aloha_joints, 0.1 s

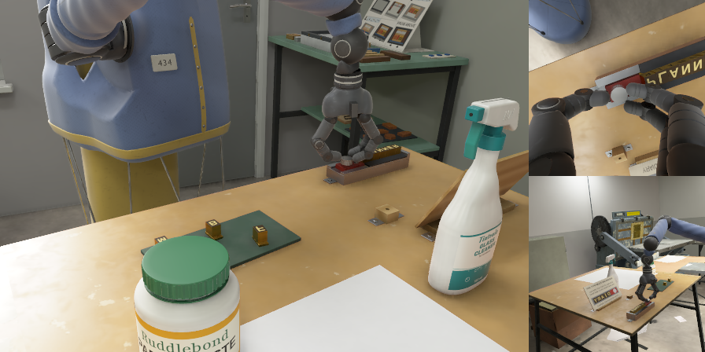R joints 112 13 -103 115 -69 14 139, 611 122 49, 2 9 -100, 60 80 8, 22, tips 0 -22 157, 15 23 161, -15 22 161. Torso joints 588. Base. Camera 1165 -745 456, -62 67 -41, 72 69 2
[1.958, 0.230, -1.803, 2.000, -1.199, 0.246, 2.428, 0.14, 0.000, -0.022, 0.157, 0.015, 0.023, 0.161, -0.015, 0.022, 0.161, 0.588, 0.000, 0.000, 0.000]

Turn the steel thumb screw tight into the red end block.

[1.985, 0.224, -1.837, 1.998, -1.160, 0.263, 2.012, 0.18, 0.000, -0.026, 0.158, 0.015, 0.025, 0.161, -0.015, 0.024, 0.160, 0.588, 0.000, 0.000, 0.000]
